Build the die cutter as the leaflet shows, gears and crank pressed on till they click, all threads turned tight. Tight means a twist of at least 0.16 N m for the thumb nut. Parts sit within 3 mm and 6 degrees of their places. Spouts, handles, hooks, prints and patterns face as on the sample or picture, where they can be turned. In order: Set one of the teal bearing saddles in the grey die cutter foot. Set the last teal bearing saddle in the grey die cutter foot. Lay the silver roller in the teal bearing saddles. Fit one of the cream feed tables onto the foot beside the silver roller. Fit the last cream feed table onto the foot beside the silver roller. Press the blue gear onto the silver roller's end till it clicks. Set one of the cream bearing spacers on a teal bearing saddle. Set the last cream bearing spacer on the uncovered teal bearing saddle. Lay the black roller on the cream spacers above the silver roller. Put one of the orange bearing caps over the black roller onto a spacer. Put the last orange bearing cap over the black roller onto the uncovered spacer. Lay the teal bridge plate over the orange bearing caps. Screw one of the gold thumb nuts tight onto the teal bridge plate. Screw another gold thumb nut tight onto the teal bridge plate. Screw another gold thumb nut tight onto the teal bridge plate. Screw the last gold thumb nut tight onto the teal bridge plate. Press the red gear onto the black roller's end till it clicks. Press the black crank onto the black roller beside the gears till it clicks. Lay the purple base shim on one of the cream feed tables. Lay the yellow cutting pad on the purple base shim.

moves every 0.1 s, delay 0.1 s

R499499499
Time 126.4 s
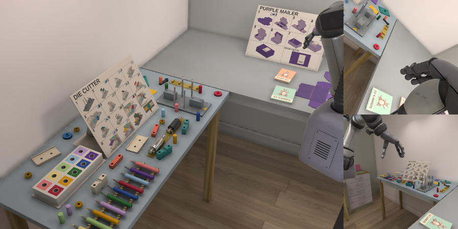C536 R642661581500600500429500571081t513490603i518589604m503590605r489590602e617604509

R499501499
R498506498497499500500
R496516496493499499500e504500507
R494528494487497498500e507500512
R492541491481496497500e511500518
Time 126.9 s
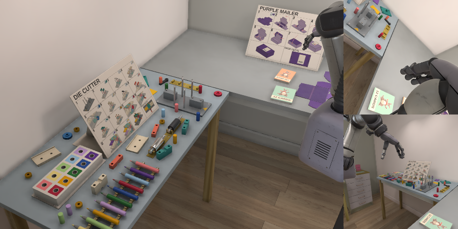C536 R642663581500600497429502570081t513490603i518589604m503590605r489590602e617604510

R489551486476493497500e515501524
R486559480472491496500e518503529
R482563473470488496500e521505532
R479564467469484495500e524507535
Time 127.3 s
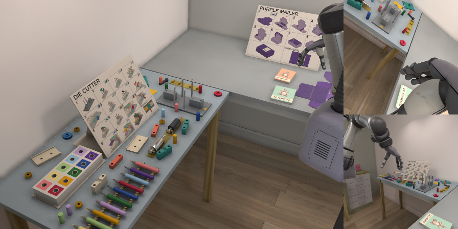C536 R639678576505596473425521562081t513490603i518589604m503590605r489590602e622604517

R476563462469481495500e528509537
R472558459471477495500e530512538
R469552458475474497500e533516539
R465545459480471500500e534519537
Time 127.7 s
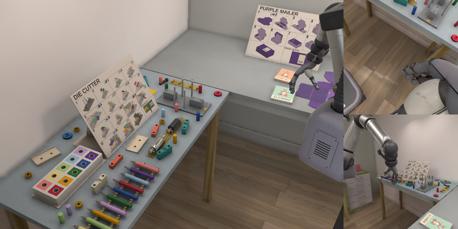C536 R632699563519580443417544534081t513490603i518589604m503590605r489590602e630607529

R461537462486469504500e536522536
R457529466492469508500e538524534
R454520472499469512500e540526531
R452512479505471516500e542528528
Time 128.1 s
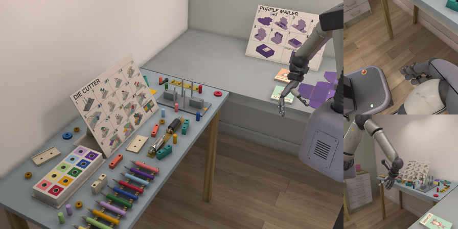C536 R621713550539568438411546494081t513490603i518589604m503590605r489590602e641614541

R451505488512473520500e543531524
R451498496516477523500e543532520
R452491504520481526500e541532516
R455484510521486526500e539531512
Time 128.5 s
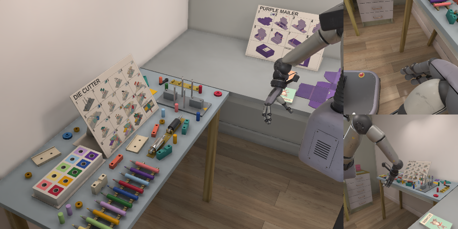C536 R607717546543578455410532471081t513490603i518589604m503590605r489590602e655623550

R459479514521490526500e535529508
R464476516520493524500e530527506
R470476516518496521500e525524504
R476477514515498518500e521519502
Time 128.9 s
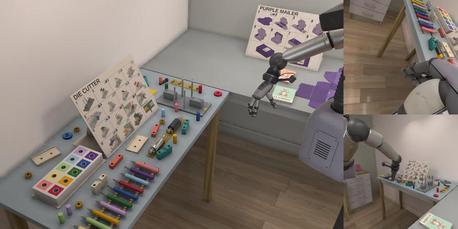C536 R590711551519597484409511460081t513490603i518589604m503590605r489590602e666633554

R483481511511500513500e515515501
R489486507507500509500e510510500
R494492504504500505500e506506500
R497497501
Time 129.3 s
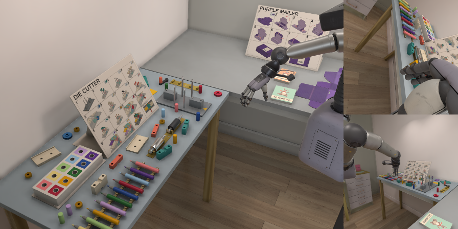C536 R583705555502600498408501460081t513490603i518589604m503590605r489590602e672639554

hold
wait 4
R500499498
hold
hold
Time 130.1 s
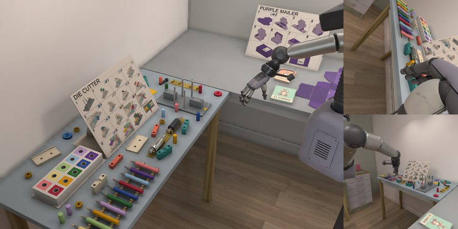C536 R582704556500600500408500460081t513490603i518589604m503590605r489590602e672639554

hold
R499500499
B505498504
B516494513
B529489524
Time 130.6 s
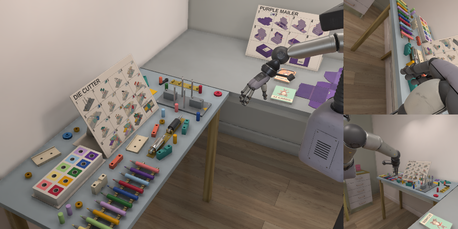C536 R583704556500600500408500460081t513490603i518589604m503590605r489590602e672639555

B542485534
B552482542
B559480547
B562480550
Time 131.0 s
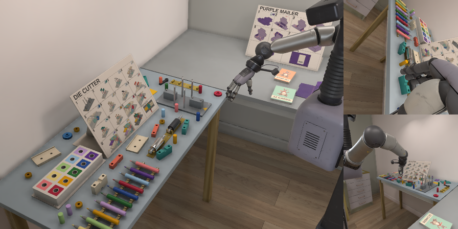C536 R566704566500600500412500452081t513490603i518589604m503590605r489590602e655639573

B562480550
B558481547
B551483542
B541486534
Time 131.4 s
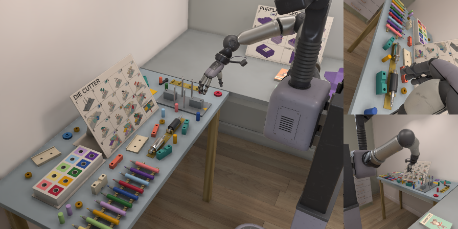C536 R538704580500600500420500440081t513490603i518589604m503590605r489590602e626639598

B529490524
B515494513
hold
hold
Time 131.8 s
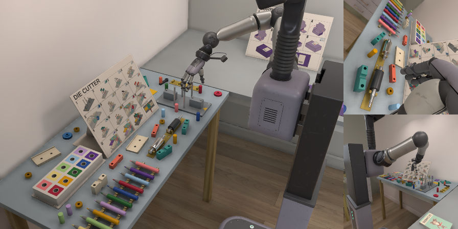C536 R523704585500600500425500434081t513490603i518589604m503590605r489590602e610639610

hold
hold
hold
hold
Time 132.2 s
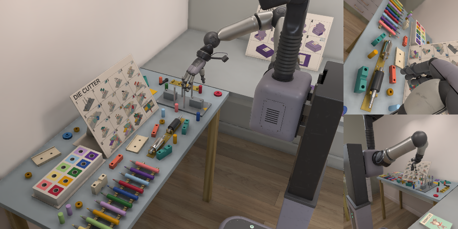C536 R524704584500600500425500434081t513490603i518589604m503590605r489590602e610639610

hold
hold
Rm500498500
Ri498500500m500484499r500491501
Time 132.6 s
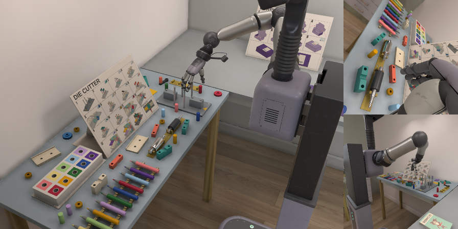C536 R524704584500600500425500434081t513490603i518589604m503590605r489590602e610639610

Ri496500500m500463488r500464495
Ri496500500m501454468r502447473
Ri497500500m502466463r502458456
Rr502482464
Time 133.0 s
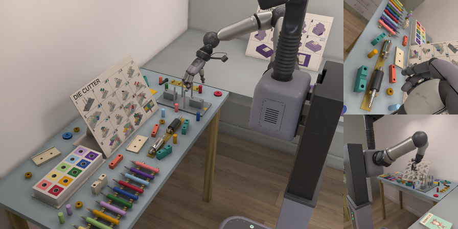C536 R524704584500600500425500434068t513490603i514589604m504551592r489552595e610639610

Rr501496482
Rm500499494r500499494
Rt500501500m500500496r500500495
R497500497499499499500t500505502i500495502
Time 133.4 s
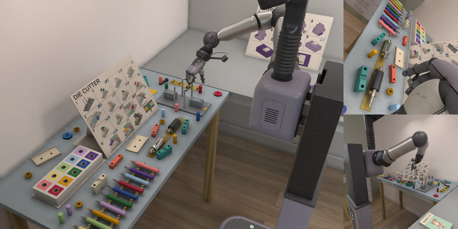C536 R524704584500600500425500434061t513489603i513589604m505537565r492533559e610639610

R493502494498496498500t500522504i500478504m500500497r500500497
R487507489496492495500t500501501i500498501m500500499r500500499
R482516485493487492500r500500501
R478524482491482489500m500500501r500500501
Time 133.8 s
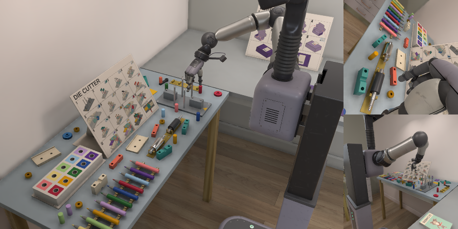C536 R522705583502600498427500431042t513501606i513576607m505537561r491533555e606639610

R475531481489478486500i500504499
R474535480488475484500
R474537478488474483500
R476536478490476483500
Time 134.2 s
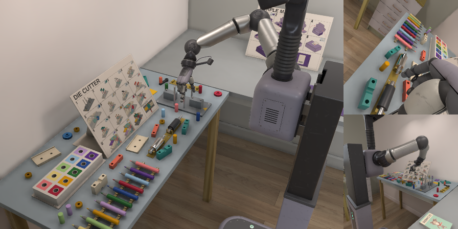C536 R515714577519598489445501416056t513493604i513586605m505537562r491533556e585643610

R479533480493479485500
R484527484495484488500
R489521488497489492500
R494513493498493496500
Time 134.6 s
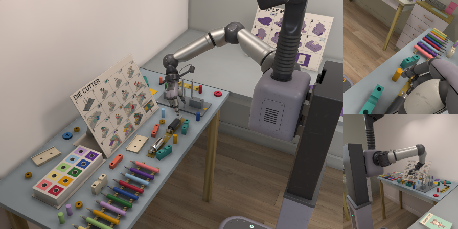C536 R508725571540591487469500405056t513492604i513586605m505537562r491533556e562654602

R497506496
hold
hold
hold
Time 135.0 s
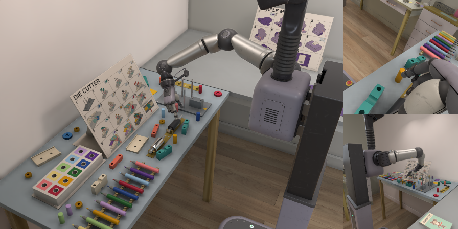C536 R507728569544589488475499403056t513492604i513586605m505537562r491533556e557658599

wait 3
R501499499
hold
hold
R505504497
R509510495
R515518492
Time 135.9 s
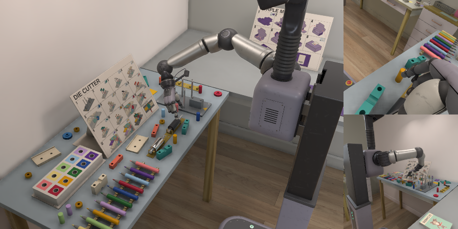C536 R507729569543589488474500403056t513492604i513586605m505537562r491533556e557658599

R518524491
R516526492
R511525495
R506522497501500499500
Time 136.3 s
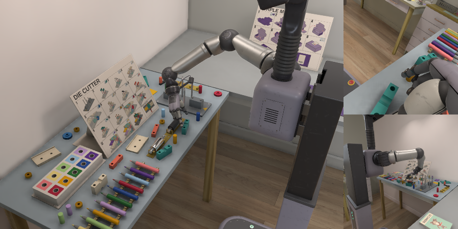C536 R512737567543589488474500403056t513492604i513586605m505537562r491533556e559659601

R503518498
R501511498
hold
hold
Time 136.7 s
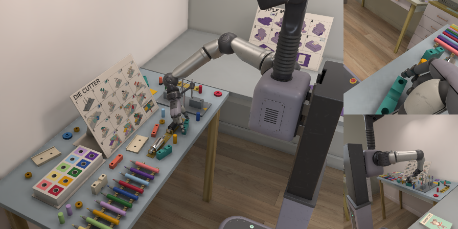C536 R514743566544589489474501403056t513492604i513586605m505537562r491533556e558663600

Rt500506500i500496500
Ri500495500
Rt500506500i500495500
Rt500505500i500494500
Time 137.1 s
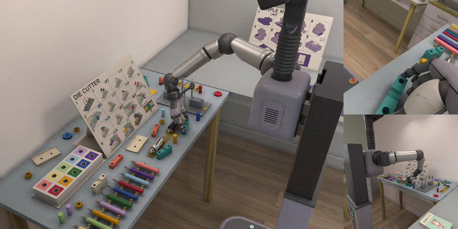C536 R514743566544589489474501403049t513498604i513581605m505537562r491533556e558663600

Ri500494500
Rt500508501i500493501r500500499
Rt500515501i500486501m500500497r500500498
Rt501522500i501480501r500500497
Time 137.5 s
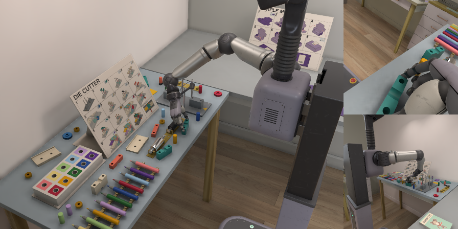C536 R514743566544589489474501403046t513499604i513579605m505537562r491533555e558663600

hold
Rt501521500i501479500m500500497r500500498
Rr500500498
Rm500500497r500500498
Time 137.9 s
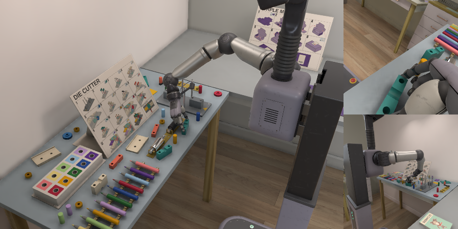C536 R514743566544589489474501403045t513500605i513578605m505537558r491534552e558663600

hold
Rm500500498r500500498
hold
R500494499m500500498r500501498
R500484499500501500500
R500470503500505500500
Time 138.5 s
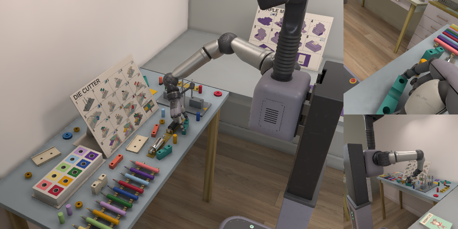C536 R513742566544589489474501403045t513500605i512578605m505537554r491534549e558663600

R501458509500513500500m500501499r500501499
R502451518500522500500
R504449527500531500500
R505452535500537500500e557474522
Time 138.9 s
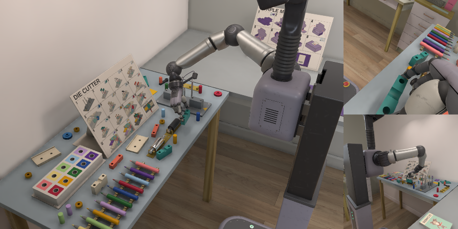C536 R513729570542589482459501409045t513500605i512578605m505538553r491535548e564655604

R505457540500540500500r500501499e560481520
R505463542500541500500e559484515
R505468543500541500500e556486510
R505472544500540500500e553489506
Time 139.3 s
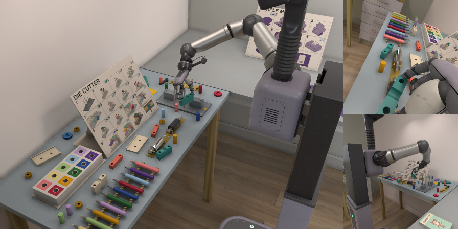C536 R515715583529589465423501436045t513500605i512578605m505538553r491536547e583647611

R505476545500540500500
R506479547500540500500
R506482548500541500500
R506485550500541500500
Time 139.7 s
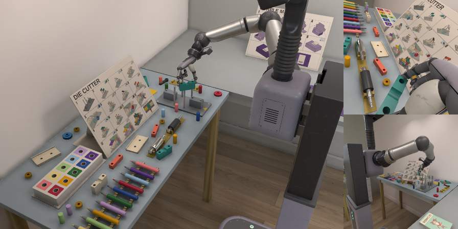C536 R516708596513589456404501472045t513500605i512578605m505538553r491536547e600644612

R506488552500541500500
R506494552500538500500
R505502549501534500500
R504508540501528500500
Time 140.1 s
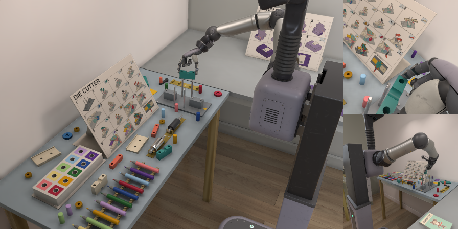C536 R517704616489589455403500524045t513500605i512578605m505538553r491536547e611641611

R503511529501520500500
R502510517500513500500
hold
hold
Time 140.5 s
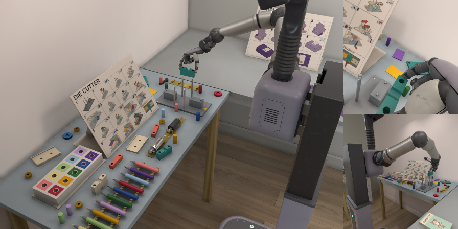C536 R518707625480589459410500544045t513500605i512578605m505538553r491536547e612639610

hold
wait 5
R499501499501500499500
R500503499
R500504499
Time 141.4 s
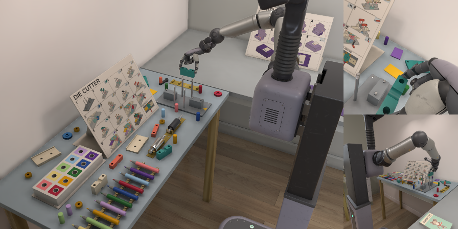C536 R518708626479589459411500546045t513500605i512578605m505538553r491536547e611639610

R500505500501500499500
R500506500
R500506500
R500506499
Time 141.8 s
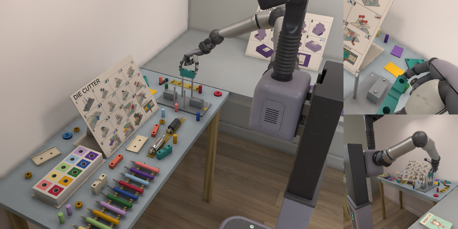C536 R518710626480590460411501546045t513500605i512578605m505538553r491536547e610639610

R500505499
R500505499
R500505499
R500506499t500521500
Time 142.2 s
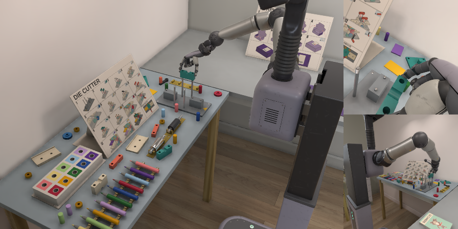C536 R518712626480590461411501546045t513500605i512578605m505538553r491536547e610640610

R500506499
R500506499
R500506499
R500506499
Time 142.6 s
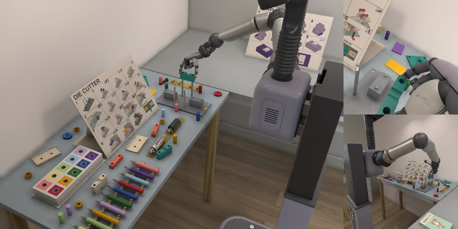C536 R518714626480590460411501546045t512500605i512578605m505538553r491536547e609641611

R500505499
R500504499
hold
hold
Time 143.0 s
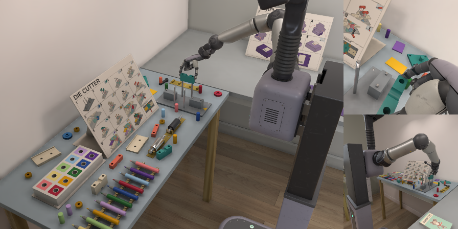C536 R518716626481590461411501546045t512500605i512578605m505538553r491536547e609642611

hold
R500507499
R500515499
R500523499
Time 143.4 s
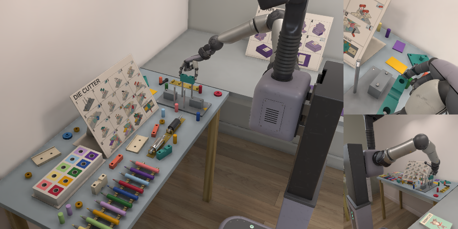C536 R518717626480590461411501546045t512500605i512578605m505538553r491536547e609642611

R500527499
R500528499
R501528499
R501528499
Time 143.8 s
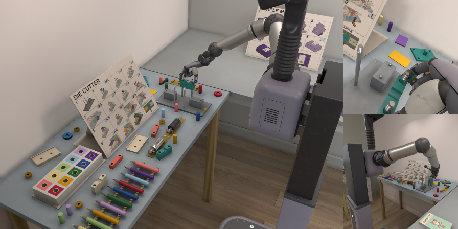C536 R518726626481590460411501546045t512500605i512578605m505538553r491536547e607647613

R501528499
R500527499
R500525499
R500519499
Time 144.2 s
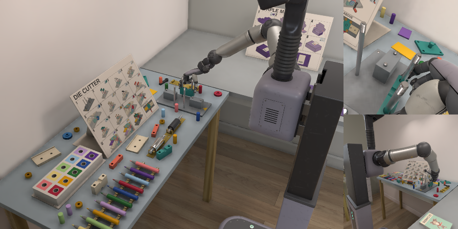C536 R518736627481590460411501546045t512501605i512579605m505538553r491536547e605654615

R500513499
R500506499
hold
hold
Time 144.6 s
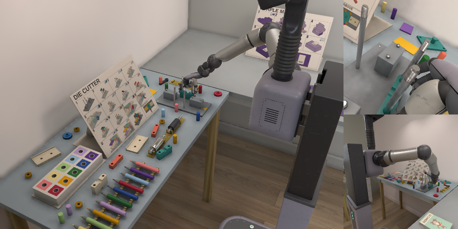C536 R518740627480590461411501546045t512500605i512578605m505538553r491536547e604657615

hold
Rt501511501i501490501
Rt500501500i499500500
Rt500499500i500502500
Rt500497500i500503500
Rt500496500i500503500
Rt500496500i500504500m500499502r500499502
R500499499t500497500m500500505r500498505
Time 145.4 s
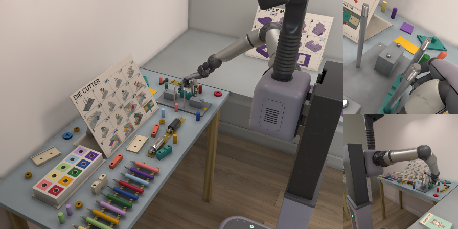C536 R518741627481590461411501546051t512497605i513583605m505538553r491536547e604658615

Rm500500505r500498506
R500494499m500500505r500499505
R500485499t500499500m500499504r500500504
R500474499m500499503
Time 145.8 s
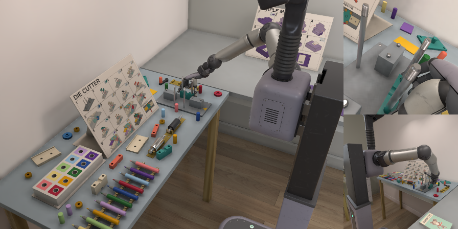C536 R518740627480590461411501546055t512494604i512586605m505537559r492534553e604657615

R500464499m500500502
R500458498
R500455498
R499455496t501500500
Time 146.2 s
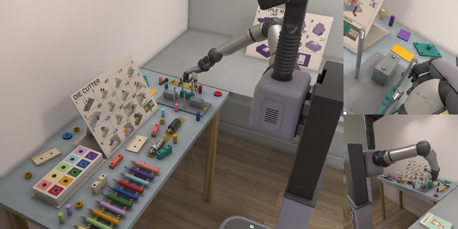C536 R518730627480590461411501546056t512493604i512585605m505537562r491534555e606651614

R498456494501499500500e509477492
R494462482501495500500e506479492
R488471465501489500500
R482482447501483499500
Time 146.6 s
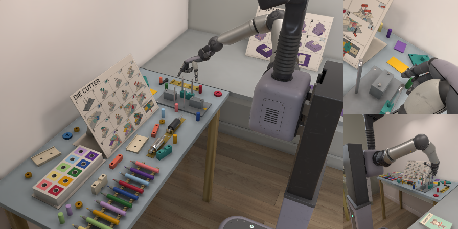C536 R517716625481590461411500545056t513493604i512585605m505537562r491534555e609642611

R477491435501477499500
R476499428502474499500
R475505426502472500500
R475508426502471500500
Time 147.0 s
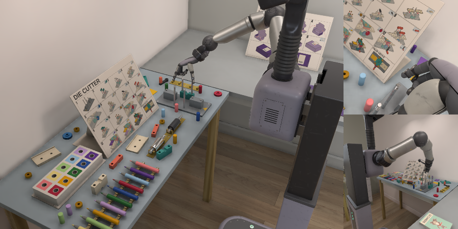C536 R511712606491591459403501524056t513493604i513585605m505537562r491534555e603638610

R475510425501470500500
R475512426501469500500
R475513425501469501500
R475515426502469501500
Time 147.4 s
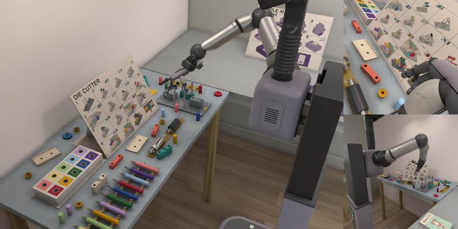C536 R503715581505592461401501490056t513493604i513585605m505537562r491534555e588639609

R476516425502470501500
R476517426501471501500
R477518426501472502500
R478517431501475502500
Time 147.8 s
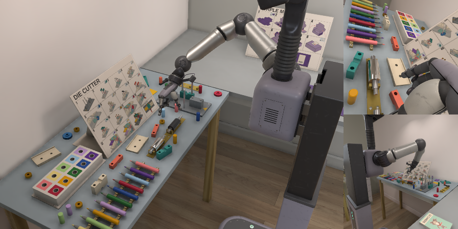C536 R497720560516593466409501460056t513493604i513585605m505537562r491534555e569644604

R481516438501479502500
R485513450500484501500
R489510463500489501500
R493506477500494501500
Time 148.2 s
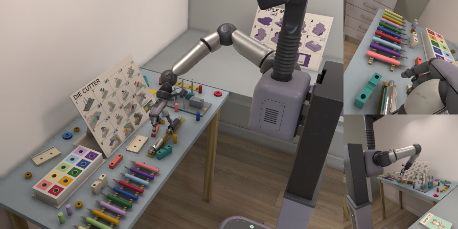C536 R489726536524593473425501434056t513493604i513585605m505537562r491534555e553651594

R497503488
R499501495500499500500
hold
hold
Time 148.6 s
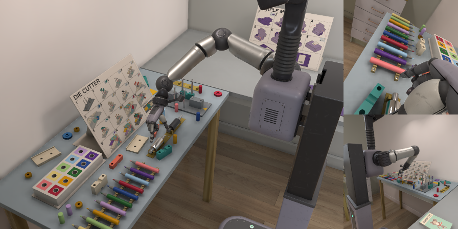C536 R487728530525593475429500430056t513493604i513585605m505537562r491534555e549653590

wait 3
R501499500
hold
R501500500
hold
hold
